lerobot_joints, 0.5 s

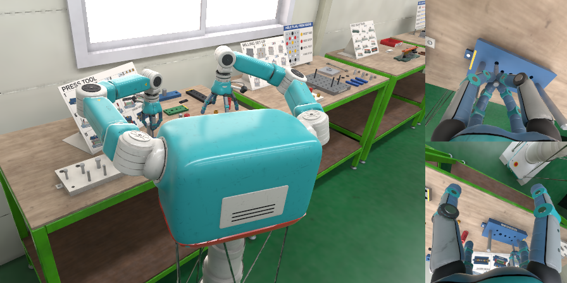R joints 88 41 -52 105 99 -109 -7, 404 -111 227, 0 0 -100, 0 100 0, 126, tips 0 -73 123, 72 0 123, 0 72 123, -72 0 123. L joints 89 39 -77 79 -85 87 56, 530 137 109, 0 0 -100, 100 -2 0, 4, tips 0 10 123, 10 0 123, 0 -8 123, -8 0 123. Torso joints 430. Base. Camera -668 366 801, 78 -33 -53, -35 -93 7
{"right_j1.pos": 87.8, "right_j2.pos": 41.3, "right_j3.pos": -52.4, "right_j4.pos": 104.8, "right_j5.pos": 99.0, "right_j6.pos": -108.6, "right_j7.pos": -6.8, "right_grip.pos": 100, "right_thumb_x.pos": 0.0, "right_thumb_y.pos": -72.5, "right_thumb_z.pos": 123.2, "right_index_x.pos": 72.4, "right_index_y.pos": 0.0, "right_index_z.pos": 123.3, "right_middle_x.pos": 0.0, "right_middle_y.pos": 72.4, "right_middle_z.pos": 123.3, "right_ring_x.pos": -72.4, "right_ring_y.pos": 0.0, "right_ring_z.pos": 123.3, "left_j1.pos": 89.0, "left_j2.pos": 39.2, "left_j3.pos": -76.8, "left_j4.pos": 78.5, "left_j5.pos": -85.4, "left_j6.pos": 86.9, "left_j7.pos": 55.8, "left_grip.pos": 3, "left_thumb_x.pos": 0.0, "left_thumb_y.pos": 9.7, "left_thumb_z.pos": 122.6, "left_index_x.pos": 9.7, "left_index_y.pos": 0.0, "left_index_z.pos": 123.1, "left_middle_x.pos": 0.0, "left_middle_y.pos": -7.6, "left_middle_z.pos": 122.7, "left_ring_x.pos": -7.6, "left_ring_y.pos": 0.0, "left_ring_z.pos": 122.7, "t1.pos": 430.3, "forward.pos": 0.0, "left.pos": 0.0, "turn_left.pos": 0.0}

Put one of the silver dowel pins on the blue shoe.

{"right_j1.pos": 87.8, "right_j2.pos": 41.3, "right_j3.pos": -52.4, "right_j4.pos": 104.8, "right_j5.pos": 99.0, "right_j6.pos": -108.6, "right_j7.pos": -6.8, "right_grip.pos": 100, "right_thumb_x.pos": 0.0, "right_thumb_y.pos": -72.5, "right_thumb_z.pos": 123.2, "right_index_x.pos": 72.3, "right_index_y.pos": 0.0, "right_index_z.pos": 123.3, "right_middle_x.pos": 0.0, "right_middle_y.pos": 72.3, "right_middle_z.pos": 123.3, "right_ring_x.pos": -72.3, "right_ring_y.pos": 0.0, "right_ring_z.pos": 123.3, "left_j1.pos": 88.4, "left_j2.pos": 39.1, "left_j3.pos": -77.1, "left_j4.pos": 78.8, "left_j5.pos": -85.9, "left_j6.pos": 86.2, "left_j7.pos": 56.0, "left_grip.pos": 0, "left_thumb_x.pos": 0.0, "left_thumb_y.pos": -5.2, "left_thumb_z.pos": 113.4, "left_index_x.pos": -13.2, "left_index_y.pos": 2.0, "left_index_z.pos": 107.1, "left_middle_x.pos": 2.0, "left_middle_y.pos": 12.4, "left_middle_z.pos": 109.8, "left_ring_x.pos": 12.5, "left_ring_y.pos": 2.0, "left_ring_z.pos": 109.6, "t1.pos": 430.4, "forward.pos": 0.0, "left.pos": 0.0, "turn_left.pos": 0.0}
